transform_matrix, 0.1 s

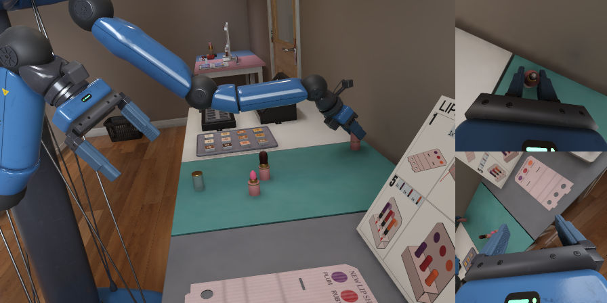R 535 -23 247, 51 35 -79, 15 -94 -31, 94. L 598 716 53, 32 59 -74, 88 -48 0, 29. Base. Camera 1041 -316 447, -65 67 -36, 74 66 -11
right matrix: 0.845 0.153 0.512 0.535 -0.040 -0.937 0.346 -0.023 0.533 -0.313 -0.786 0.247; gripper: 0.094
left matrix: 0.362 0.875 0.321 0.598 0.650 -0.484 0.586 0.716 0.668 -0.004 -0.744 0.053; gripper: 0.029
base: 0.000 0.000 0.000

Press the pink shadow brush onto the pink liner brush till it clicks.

right matrix: 0.846 0.153 0.511 0.537 -0.039 -0.938 0.345 -0.021 0.532 -0.312 -0.787 0.247
left matrix: 0.362 0.875 0.322 0.598 0.656 -0.484 0.579 0.716 0.662 0.002 -0.749 0.059; gripper: 0.000
